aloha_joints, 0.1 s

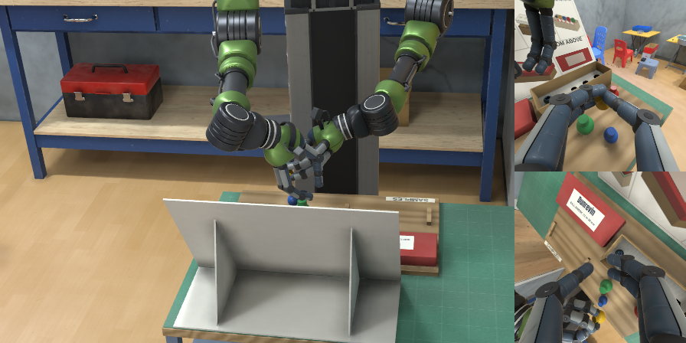R joints 2 23 64 60 -112 59, 557 -84 145, -2 46 -89, 56 -73 -39, 19, tips 0 -18 146, 12 18 147, -12 17 147. L joints -28 -8 82 77 -60 -1, 434 -124 118, 62 -71 -33, -78 -62 -13, 0, tips 0 10 144, 12 0 143, -12 -12 148. Torso joints 816. Base. Camera 2076 -109 1074, -86 -5 -50, -2 100 -7
[-0.486, -0.141, 1.430, 1.338, -1.052, -0.022, 0.00, 0.000, 0.010, 0.144, 0.012, 0.000, 0.143, -0.012, -0.012, 0.148, 0.033, 0.394, 1.115, 1.055, -1.953, 1.022, 0.15, 0.000, -0.018, 0.146, 0.012, 0.018, 0.147, -0.012, 0.017, 0.147, 0.816, 0.000, 0.000, 0.000]

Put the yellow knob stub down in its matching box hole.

[-0.379, -0.160, 1.375, 1.571, -1.141, -0.205, 0.00, 0.000, 0.002, 0.141, 0.012, 0.001, 0.142, -0.012, 0.003, 0.141, 0.074, 0.419, 1.034, 1.220, -1.970, 1.131, 0.15, 0.000, -0.018, 0.146, 0.012, 0.018, 0.147, -0.012, 0.017, 0.147, 0.816, 0.000, 0.000, 0.000]
